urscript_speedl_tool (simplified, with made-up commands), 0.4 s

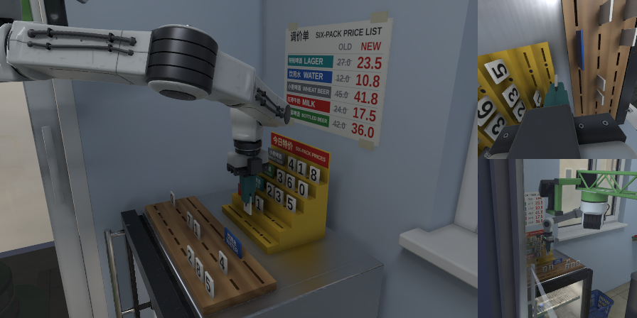R 18 364 820, -1 100 0, -89 -1 -45, 4. Base. Camera 492, 0 30 95, 100 1 0

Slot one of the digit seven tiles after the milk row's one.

speedl(in_tool([-0.002, -0.134, 0.011, 0.00, 0.00, 0.00]), a=5)
rq_move(255)
set_base([0.000, 0.000, 0.000])
